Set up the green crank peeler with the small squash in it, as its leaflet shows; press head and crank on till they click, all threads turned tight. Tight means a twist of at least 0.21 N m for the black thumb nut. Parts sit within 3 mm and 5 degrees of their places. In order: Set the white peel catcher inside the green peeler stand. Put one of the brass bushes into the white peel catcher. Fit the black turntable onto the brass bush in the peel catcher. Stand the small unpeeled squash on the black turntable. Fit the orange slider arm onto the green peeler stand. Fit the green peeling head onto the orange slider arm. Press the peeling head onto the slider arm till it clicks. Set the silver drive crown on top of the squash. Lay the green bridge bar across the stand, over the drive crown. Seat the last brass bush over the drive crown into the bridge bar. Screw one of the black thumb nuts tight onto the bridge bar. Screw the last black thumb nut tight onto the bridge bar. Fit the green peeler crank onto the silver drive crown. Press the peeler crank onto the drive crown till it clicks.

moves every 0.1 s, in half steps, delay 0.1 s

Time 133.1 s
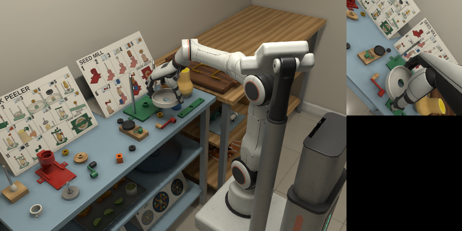C536 R481721579508599512411502545124t521491677i534636678m509637678r486561579l468560572e560642472

R468548526t501518503
R452526537
R445510543
R445506546
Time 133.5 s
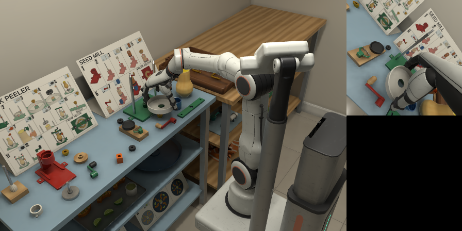C536 R473731585509599511412503547124t522491677i534636678m509637678r486561579l468560572e555642480

R446506545
R449506541
R455504536503500502500
R463502529
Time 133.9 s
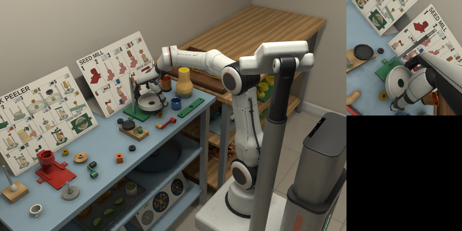C536 R462733595509599511412503547124t522491677i534636678m509637678r486561579l468560572e546645493

R470500523
R478500519
R490498510
hold
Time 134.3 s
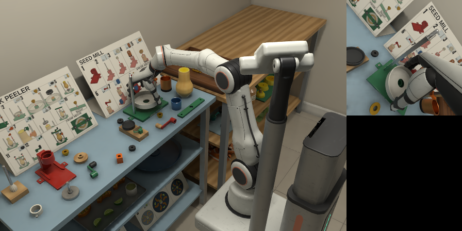C536 R456733600509599512412502547124t522491677i534636678m509637678r486561579l468560572e541648499

R501496498
R501498498
hold
hold
